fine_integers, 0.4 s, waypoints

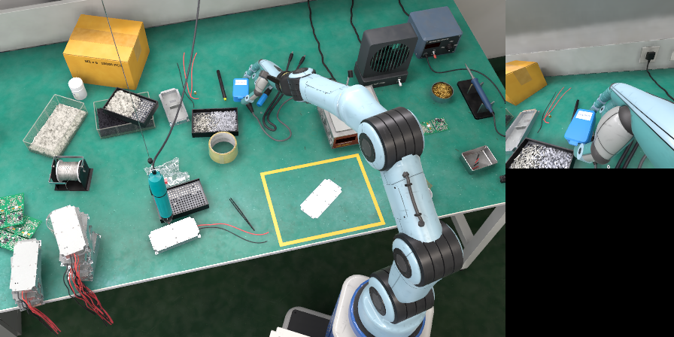R 748 557 72, -19 61 -77, 95 30 0, 44, tips 18 13 148, 17 95 149, 7 54 75, -12 51 67, -26 50 60. Camera -301 192 1438, 49 16 -86, 30 -95 -1
74846,55721,7160,-14971,-20455,-5405,4380,1789,1256,14824,1730,9455,14919,739,5376,7467,-1180,5078,6667,-2616,5004,6038

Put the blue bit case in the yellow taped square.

61221,44094,6671,-14049,-20960,-4999,2878,1891,3349,14621,1910,7394,14623,741,5297,7533,-1194,5106,6654,-2571,5006,6024
